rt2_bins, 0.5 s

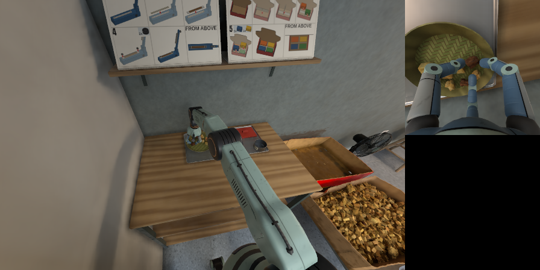R 706 152 51, 8 10 -99, 65 75 13, 32, tips 0 -24 147, 21 12 147, -21 12 147. Base. Camera 50 196 747, 71 -12 -70, -17 -99 0

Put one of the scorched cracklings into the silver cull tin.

0 129 127 110 128 129 118 187 128 126 128 130 130 128 125 130 128 128 128 128
